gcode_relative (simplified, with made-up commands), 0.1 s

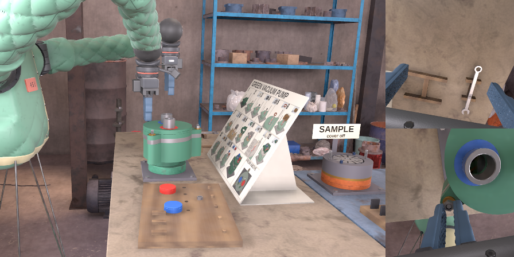R 515 -120 153, 0 0 -100, 16 -99 0, 12. L 593 121 207, 0 0 -100, -6 100 0, 110. Camera 508 -1324 389, 12 97 -22, 99 -11 3

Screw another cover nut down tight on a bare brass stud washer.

T1 G91 G1 X0.0 Y0.7 Z-0.1 A0.0 B0.0 C-11.8 S7.2
